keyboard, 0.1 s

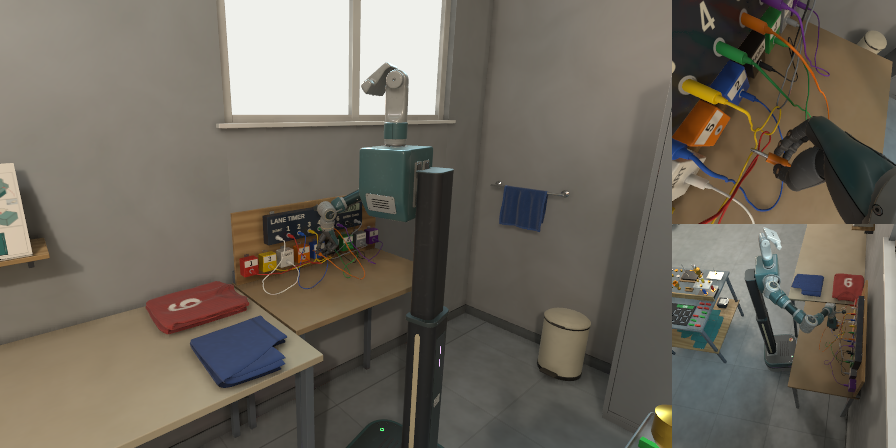R -73 618 1763, -52 86 -4, 71 45 54, 9, tips 14 34 124, 24 57 126, 6 59 125, -10 43 56, -22 41 51. Base. Camera 1556, 0 26 96, 100 0 0

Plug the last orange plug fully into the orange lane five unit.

> a9 f12 w11 j1 x9
